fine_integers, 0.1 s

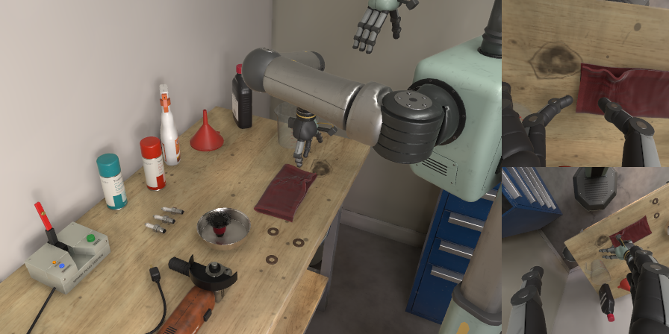R 431 -156 1339, 0 0 -100, 0 100 0, 126, tips 0 -75 145, 23 74 147, 0 74 147, -23 74 147. L 518 25 972, 1 -1 -100, -43 90 -1, 38, tips 0 29 145, 23 -103 129, 0 -27 147, -23 -102 129. Camera -301 899 1780, 63 -51 -58, -63 -78 0
43057,-15553,133861,-29,-31390,21,12610,0,-7531,14509,2303,7364,14673,0,7364,14673,-2303,7364,14674,51842,2472,97211,-6935,30590,-115,3769,0,2857,14466,2303,-10283,12857,0,-2682,14676,-2303,-10204,12920

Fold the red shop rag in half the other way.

43079,-15563,133859,-36,-31398,26,12610,0,-7528,14510,2303,7360,14675,0,7360,14675,-2303,7360,14675,52186,2861,96035,-7004,30582,-102,3792,0,2873,14461,2303,-10290,12849,0,-2651,14671,-2303,-10234,12893
